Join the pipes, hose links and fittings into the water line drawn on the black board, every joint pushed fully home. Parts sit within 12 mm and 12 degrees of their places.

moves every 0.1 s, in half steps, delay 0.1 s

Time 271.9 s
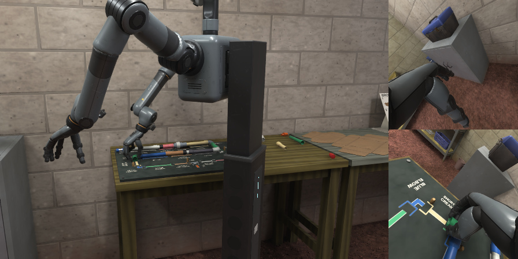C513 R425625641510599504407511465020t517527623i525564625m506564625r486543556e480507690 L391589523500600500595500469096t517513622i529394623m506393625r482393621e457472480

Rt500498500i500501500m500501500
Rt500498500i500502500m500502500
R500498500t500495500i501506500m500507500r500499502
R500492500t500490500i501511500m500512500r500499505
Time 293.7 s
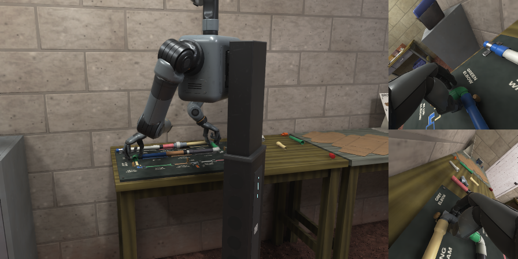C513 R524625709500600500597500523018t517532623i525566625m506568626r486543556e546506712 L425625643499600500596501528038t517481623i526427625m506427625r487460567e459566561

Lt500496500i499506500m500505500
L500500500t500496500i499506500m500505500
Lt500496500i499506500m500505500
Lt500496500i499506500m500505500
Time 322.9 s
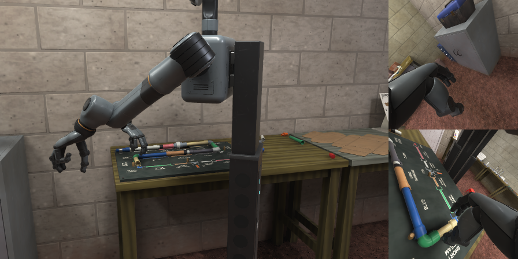C513 R431614634501600502574501433056t517510623i527583625m506583624r487540566e476530687 L404588499500600500599500487056t516489623i527417624m506417624r487460567e501500459

R503500497497538501500
R503500497500538500500
R503500497499538502500
R504500495499538502500
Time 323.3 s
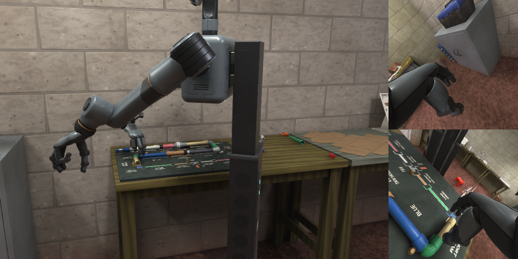C513 R432614633501600501551500414056t517510623i527583625m506583624r487540566e482531692 L405588499500600500599500487056t516489623i527417624m506417624r487460567e501500459

R506500496499536502500
R503506497499534502500
R503510499497528501500
R501506498497516501500
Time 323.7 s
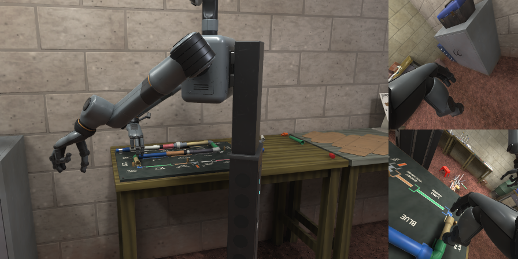C513 R433615632500600501525501403056t517510623i527583625m506583624r487540566e489531697 L405588499500600500599500487056t516489623i527417624m506417624r487460567e501500459

hold
R500502500
hold
hold
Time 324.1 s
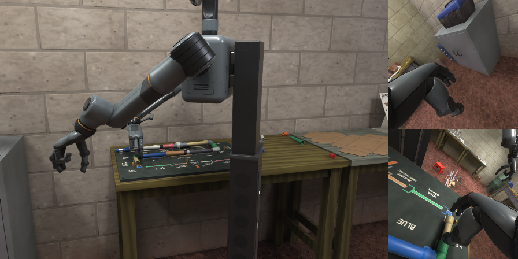C513 R433616632500600500518500402056t517510623i527583625m506583624r487540566e491532698 L405588499500600500599500487056t516489623i527417624m506417624r487460567e501500459

hold
B499500498
B497500491
B493500480
L500498500 B490500468
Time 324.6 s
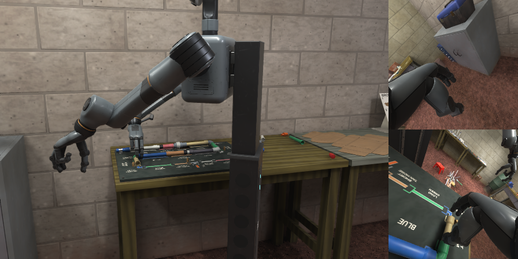C513 R434616633500600500517500402056t517510623i527583625m506583624r487540566e492532698 L404588499500600500599500486056t516489623i527417624m506417624r487460567e501500459

R504498501 L501498503 B487501459
R503498503 B484501451
L501498503 B480501444
B478501437
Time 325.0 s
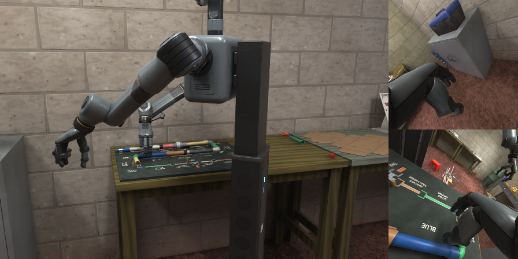C513 R446616642500600500506500400056t517510623i527583625m506583624r487540566e512532699 L400588513500600500597500474056t516489623i527417624m506417624r487460567e491500462

B476502431
R504500499 B475502427
R502500501 L499500502 B474502424
B474502423
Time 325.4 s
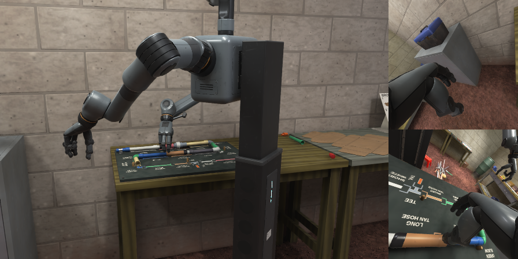C513 R470616654500600500485500401056t517510623i527583625m506583624r487540566e547532696 L399588537500600500589500455056t516489623i527417624m506417624r487460567e477500468

B473502422
L501500498 B473502423
B474502425
B476502429
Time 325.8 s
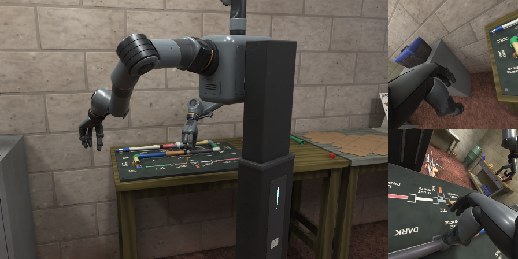C513 R500616662500600500462500408056t517510623i527583625m506583624r487540566e585532684 L403588565500600499576500435056t516489623i527417624m506417624r487460567e462500479

B477502433
B479502439
B481501447
L499500497 B484501455
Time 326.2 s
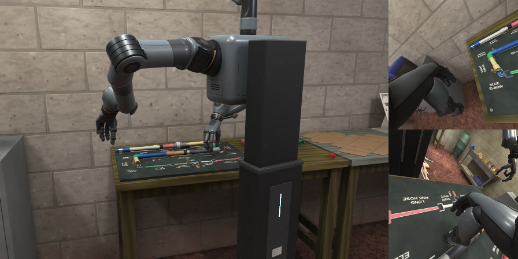C513 R528616662499600500443499418056t517510623i527583625m506583624r487540566e615532666 L412588588500600499560500420056t516489623i527417624m506417624r487460567e452500492

B487501463
R498500499 B490501471
L497502501 B494501481
R497500501 B498501491
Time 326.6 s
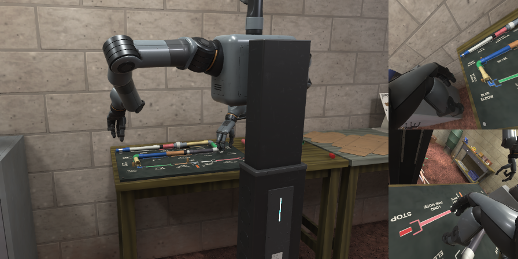C513 R543615659499600500434500425056t517510623i527583625m506583624r487540566e630532653 L420588599500600500551500414056t516489623i527417624m506417624r487460567e447500499

R496500501 L498502499 B503501492
L498500499 B511500481
R501502503 B520500463
L501500509 B528499447
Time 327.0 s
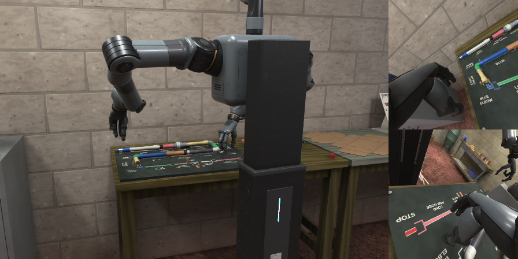C513 R545615660499600500432500427056t517510623i527583625m506583624r487540566e632532652 L420588604500600500548500412056t516489623i527417624m506417624r487460567e446500503

B534498435
L503500510 B538498427
B540497425
B541497426
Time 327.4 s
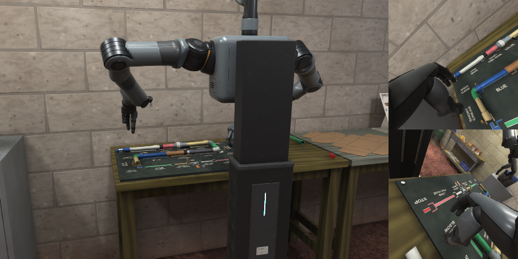C513 R560616676500600500420500440056t517510623i527583625m506583624r487540566e644532652 L427588642500600500532500405056t516489623i527417624m506417624r487460567e435500538

B538497431
B534498439
B528498450
B520499464
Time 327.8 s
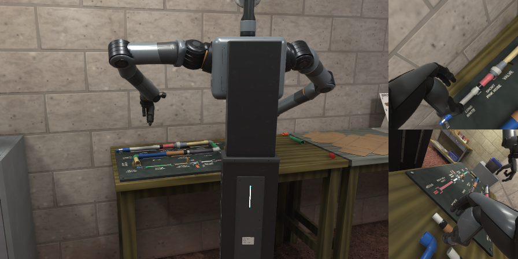C513 R581616690500600500409499458056t517510623i527583625m506583624r487540566e658532649 L444588684500600499512499401056t516489623i527417624m506417624r487460567e430500580

L498498493 B511499480
R498496495501500498500
R496496494 L494498492
hold
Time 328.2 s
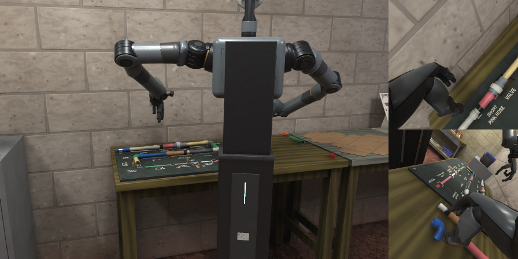C513 R589616693500600500406500465056t517510623i527583625m506583624r487540566e663532647 L453588698500600499505499400056t516489623i527417624m506417624r487460567e430500595

hold
hold
hold
hold
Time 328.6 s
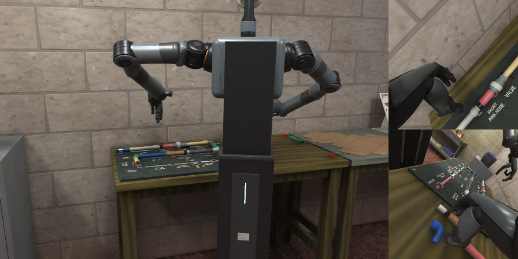C513 R588616693500600500407500464056t517510623i527583625m506583624r487540566e663532648 L451588696500600500505500400056t516489623i527417624m506417624r487460567e430500594

hold
R510514484t500503500i500498500m500498500
R519532471502502501500t500506500i500495500m500495500
R519542471
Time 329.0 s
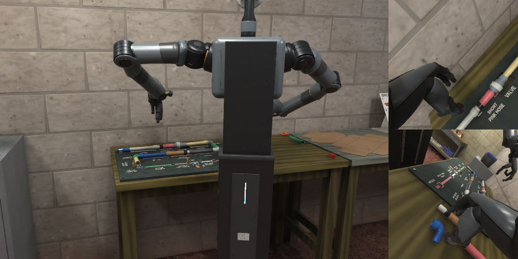C513 R589617692500600500407500464055t517511623i527583625m506583624r487540566e663532647 L451588696500600500505500400056t516489623i527417624m506417624r487460567e430500594

R515542482500502500500t500505500i500495500m500495500
R508536490t500504500i500495500m500495500
R501528496i500495500m500495500
R498518499t500503500i500495500m500495500
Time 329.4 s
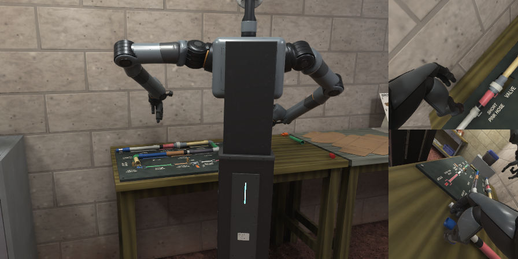C513 R592626687500600500406500466042t517517623i526576625m506576624r487540566e664536643 L451588696500600500505500400056t516489623i527417624m506417624r487460567e430500594

R499508502t500503500i500495500m500495500
Rt500503500i500495500m500495500
R500500500t500503500i500495500m500495500
Rt500503500i500495500m500495500
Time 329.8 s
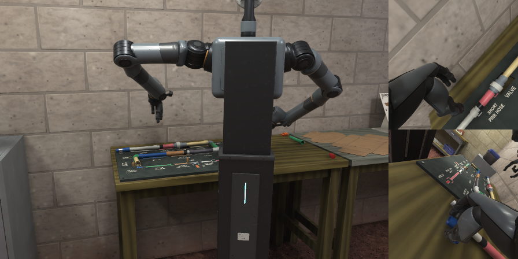C513 R592628687500600500406500466033t517521623i526570625m506570624r487540566e663537643 L451588696500600500505500400056t516489623i527417624m506417624r487460567e430500594

Rt500504500i500495500m500495500
Ri500495500m500495500
Rt500504500i500495500m500495500
Rt500499500i500497500m500501500
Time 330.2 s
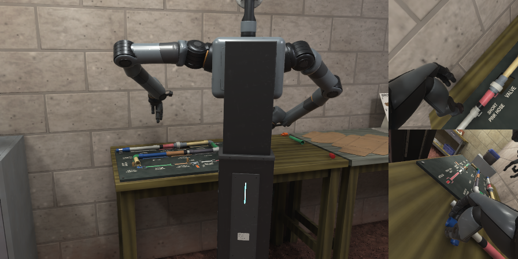C513 R592628687500600500406500466024t517524623i525564625m506564625r487540566e663537643 L451588696500600500505500400056t516489623i527417624m506417624r487460567e430500594

Rt500511498i500495499m500496498r500500499
Rt502524493i499490496m500490495r500500497
Rt503532488i499486494m500485493
Rt504530489i499485494r500500497
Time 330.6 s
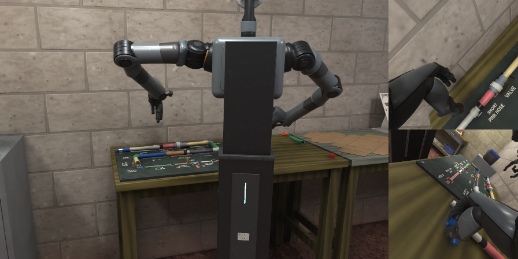C513 R592628687500600500406500466020t517526623i525562625m506563624r487540565e663537643 L451588696500600500505500400056t516489623i527417624m506417624r487460567e430500594

Rt504531488i499484494m500484493r500500497
R500496500t504530489r500500497
R497478501r500500497
R492456506
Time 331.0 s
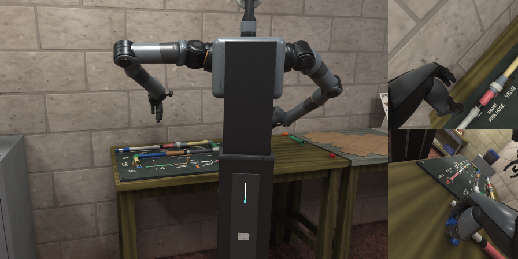C513 R592628687500600500406500466019t517527623i525562624m506562624r487540561e663537643 L451588696500600500505500400056t516489623i527417624m506417624r487460567e430500594

R475444517500498500500t504531488r500501497
R456444527500494500500
R441456536500492500500
R430470543500492500500r500501499
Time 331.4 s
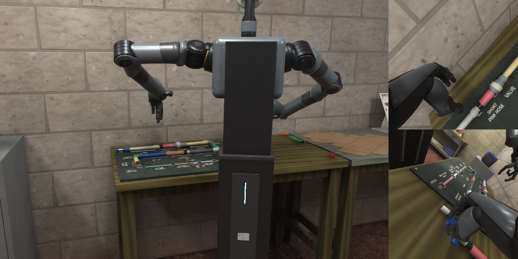C513 R587617690500600501407500464019t517527623i525562624m506562624r487541558e663532647 L451588696500600500505500400056t516489623i527417624m506417624r487460567e430500594

R430484543500492500500
R440492538500494500500
R465498522
hold
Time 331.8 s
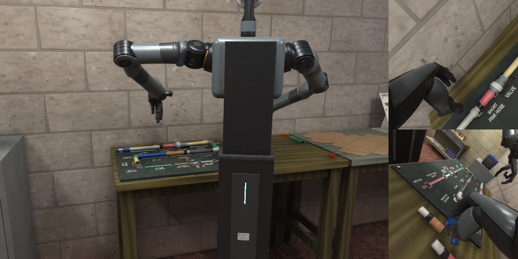C513 R572613699500600500409500459019t517527623i525562624m506562624r487542557e651534658 L451588696500600500505500400056t516489623i527417624m506417624r487460567e430500594

hold
hold
B500500501
B500500504
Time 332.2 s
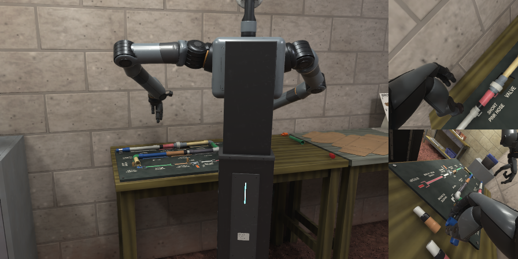C513 R570612700500600501409500458019t517527623i525562624m506562624r487542557e650534658 L451588696500600500505500400056t516489623i527417624m506417624r487460567e430500594

B500500511
B500500519
B500500528
R498498499500498500500 L499500497 B500500534
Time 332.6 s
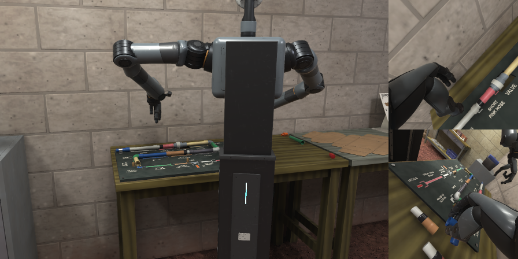C513 R567613701500600501410500456019t517527623i525562624m506562624r487542557e648534661 L448588693500600500508500400056t516489623i527417624m506417624r487460567e430500591

B500500540
L498500499 B500500547
R498500499 B501500553
L499500497 B501500558
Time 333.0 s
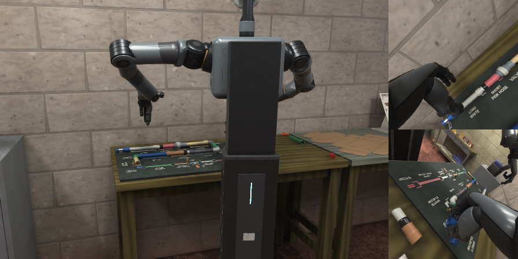C513 R554612701500600500417500445019t517527623i525562624m506562624r487542557e638534672 L436588679500600500520500402056t516489623i527417624m506417624r487460567e431500575

B500500563
B500500568
B501500571
B501500576
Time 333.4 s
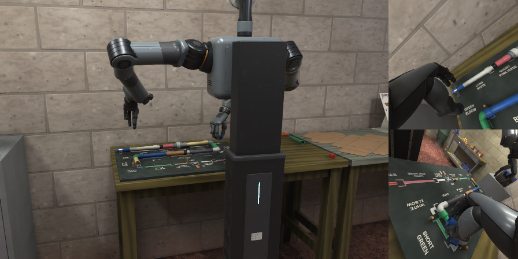C513 R532612699500600500429500430019t517527623i525562624m506562624r487542557e621534686 L421588655500600500538500408056t516489623i527417624m506417624r487460567e436500552

L500500500 B501500580
B501500582
B501500582
B501500583
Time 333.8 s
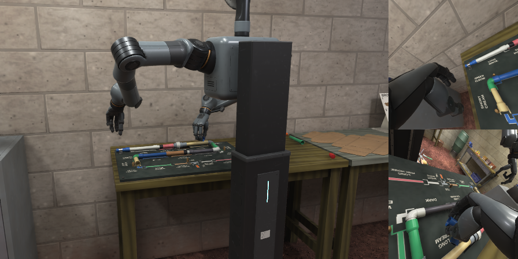C513 R507612690500600500447500415019t517527623i525562624m506562624r487542557e596534699 L410588622500600500559500419056t516489623i527417624m506417624r487460567e448500525

Rm500485494r500501499 B501500583
R500500500 B500500583
B500500582
B501500579
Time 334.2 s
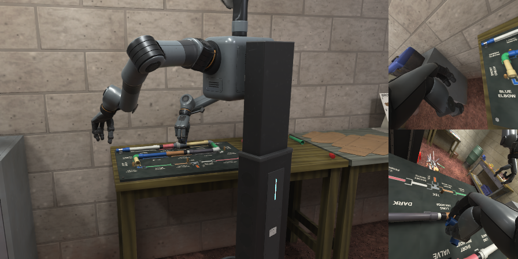C513 R483613675500600500470500405019t517527623i525562624m506562624r486543556e568534705 L406588584500600500577500437056t516489623i527417624m506417624r487460567e468500500

B501499575
B501499572
B501499568
B501499564
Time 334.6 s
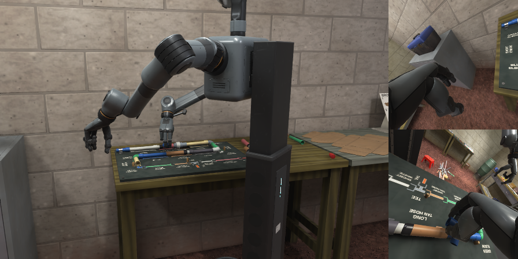C513 R465612656500600500493500400019t517527623i525562624m506562625r486543556e540534705 L412588549500600500590500456056t516489623i527417624m506417624r487460567e491500482

B501499558
B501499552
B500499546
R501500503 L499498502 B500499540
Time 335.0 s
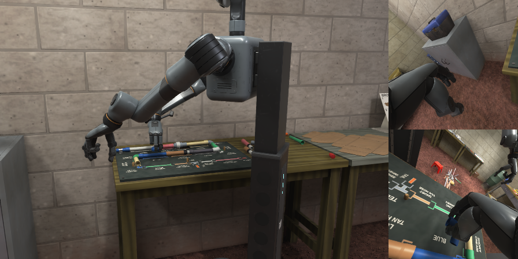C513 R455612638500600500512500401019t517527623i525562624m506562625r486543556e519534700 L421588524500600500596500473056t516489623i527417624m506417624r487460567e512500472

L501498503 B501499533
B501499525
L499500504 B501499519
B501499511
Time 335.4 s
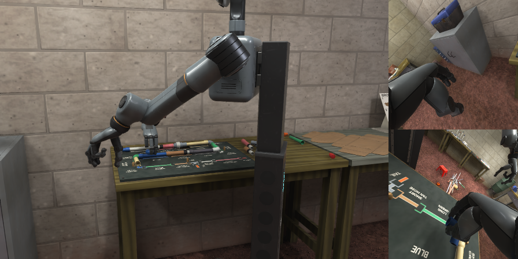C513 R450612627499600500522500402019t517527623i525562624m506562625r486543556e508534696 L429588510500600500599500484056t516489623i527417624m506417624r487460567e525500468

R501500503
hold
hold
hold
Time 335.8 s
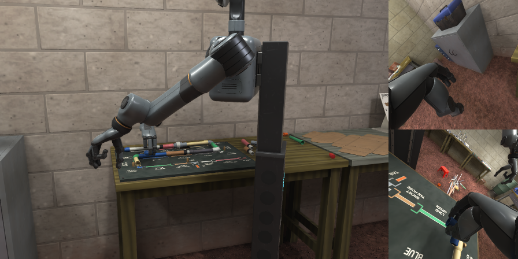C513 R449613626499600500524500403019t517527623i525562624m506562625r486543556e506534695 L430588508500600500599500486056t516489623i527417624m506417624r487460567e527500468

hold
R478500473500496500500 B500500500
R457502447500492500500
R447506435500492500500
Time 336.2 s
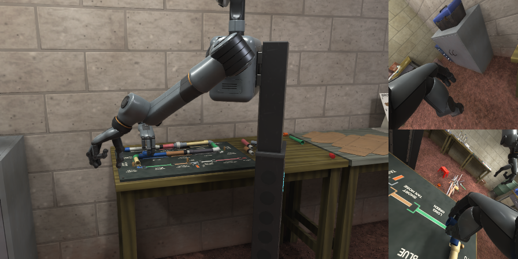C513 R446613622499600500526500403019t517527623i525562624m506562625r486543556e504534693 L431588508500600500599500486056t516489623i527417624m506417624r487460567e527500468

R449514440500492500500
R466524458
R486530480502498501500
R494522494
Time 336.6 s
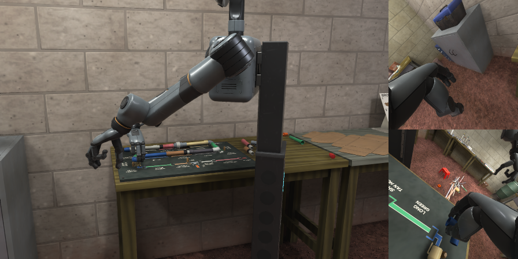C513 R437617610500600500531500405019t517527623i525562624m506562625r486543556e494537677 L430588507500600500599500486056t516489623i527417624m506417624r487460567e527500468

R497510497
R498504499
hold
hold
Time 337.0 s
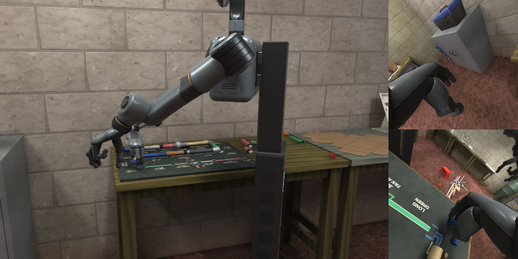C513 R437619610500600501531500405019t517527623i525562624m506562625r486543556e494539673 L430588508500600500599500486056t516489623i527417624m506417624r487460567e527500468

hold
R518514515499498502500
R533526527501498504500
R528526523
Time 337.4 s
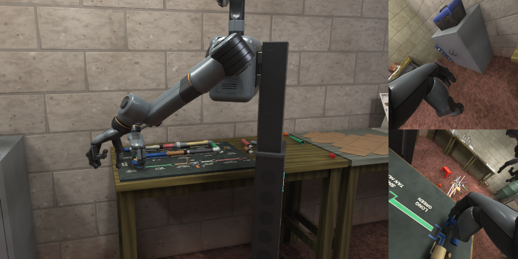C513 R439621612499600501532501405019t517527623i525562624m506562625r486543556e495539675 L430588508500600500599500486056t516489623i527417624m506417624r487460567e527500468

R513518511
R505514504
R500508500
hold
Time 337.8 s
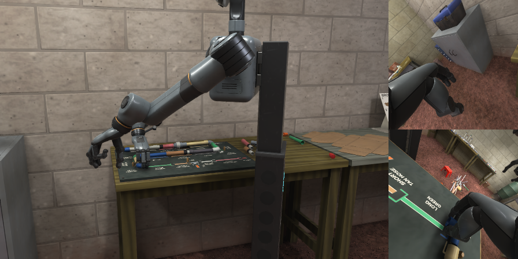C513 R442625614498600501531501405019t517527623i525562624m506562625r486543556e498541678 L430588508500600500599500486056t516489623i527417624m506417624r487460567e527500468

R500502500
hold
hold
hold
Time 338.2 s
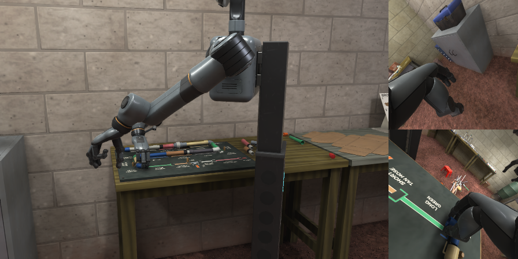C513 R442625614498600501531502405019t517527623i525562624m506562625r486543556e498541678 L430588508500600500599500486056t516489623i527417624m506417624r487460567e527500468

R500500500508500503500
R499500502513500505500
R498500506509500503500
R498498512
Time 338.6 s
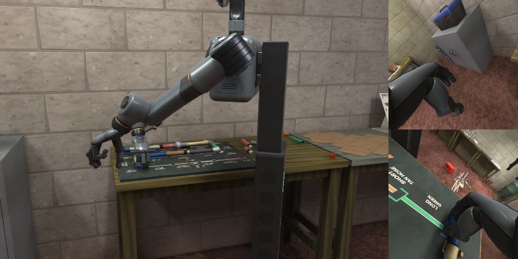C513 R442625615496600507531508405019t517527623i525562624m506562625r486543556e497540678 L430588508500600500599500486056t516489623i527417624m506417624r487460567e527500468

R496498518
R495500520
R497500514
hold
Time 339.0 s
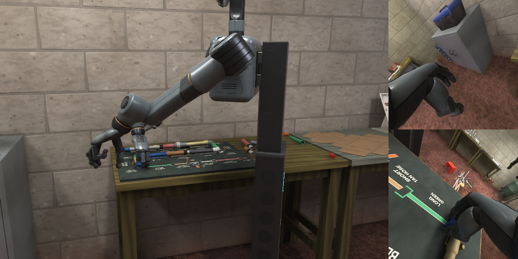C513 R441625618495600507531508405019t517527623i525562624m506562625r486543556e497539679 L430588508500600500599500486056t516489623i527417624m506417624r487460567e527500468

hold
hold
R498502506499500502500
R495504513500504506500
R491506518498516506500
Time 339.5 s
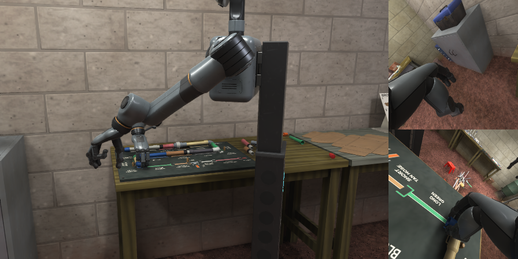C513 R441625619495600507531508405019t517527623i525562624m506562625r486543556e497539680 L430588508500600500599500486056t516489623i527417624m506417624r487460567e527500468

R486508523499526502500
R482508532500524500500t505530489m500483492
R479508541502518501500t505527490i499482494m500481491
R480508538t504526490m500480491
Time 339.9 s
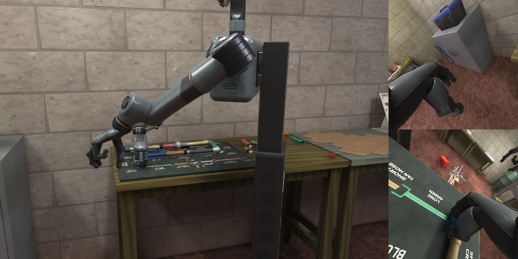C513 R439625621494600507518508402018t517531622i525565625m506566626r486543556e500539683 L431588507500600500599500486056t516489623i527417624m506417624r487460567e527500468

R484508534 L495500507
L495500509
hold
R486508529
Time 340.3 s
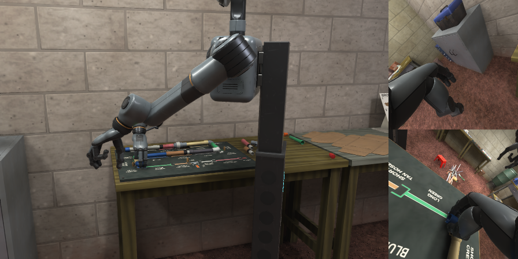C513 R439625622495600506516507401018t517535621i525569626m506570627r486543556e500539684 L431588507500600500599500486056t516489623i527417624m506417624r487460567e527500468

R492506516504496501500
R499504504504486499500
R505502491503480497500
R511498481503478497500 L499500502
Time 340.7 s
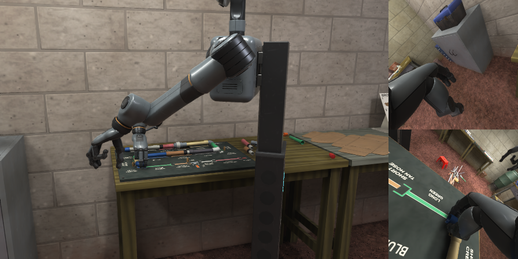C513 R439625622495600507521508402018t517533622i525568626m506568626r486543556e499539683 L430588508500600500599500486056t516489623i527417624m506417624r487460567e526500468

R510498482503486497500t503527489i498481494m500482492
R507498487t502528489i499483494m500485493 L503498497
R505498493500498500500 L503498497
L503500499
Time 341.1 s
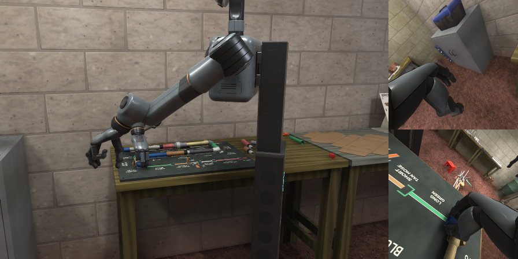C513 R440625619496600508530509405019t518529623i525564625m506564625r486543556e497539680 L430588508500600500599500486056t516489623i527417624m506417624r487460567e526500468

hold
hold
R499498504t501522492i499488496m500489495
R496498511t500508498i500496499m500496499 L500498500
